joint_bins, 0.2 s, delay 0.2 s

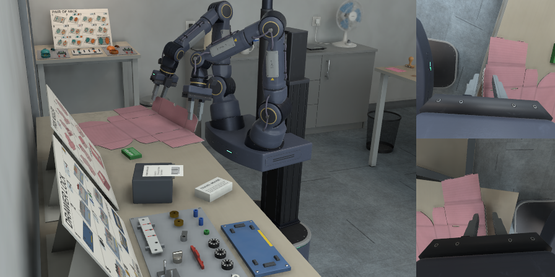R joints 57 -10 65 125 -32 51 114, 360 -252 59, 27 -20 -94, -96 -4 -27, 30. L joints -61 18 -18 115 -33 64 154, 349 65 59, 26 22 -94, 96 3 27, 30. Torso joints 353. Base. Camera 1228 1650 659, -48 -80 -35, -86 51 1

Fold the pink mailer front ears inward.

128 128 129 128 128 129 129 1 128 128 128 127 128 129 127 0 128 128 128 128
